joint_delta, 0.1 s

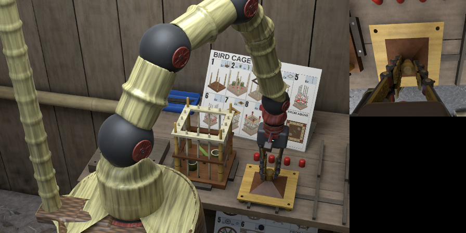R joints 36 35 33 91 0 21 -32, 468 -317 78, -1 1 -100, -7 -100 0, 25. Torso joints 374. Base. Camera -889 -359 1261, 79 20 -58, 22 -97 -4

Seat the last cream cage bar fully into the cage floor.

R500494498503501505499475 B500500500
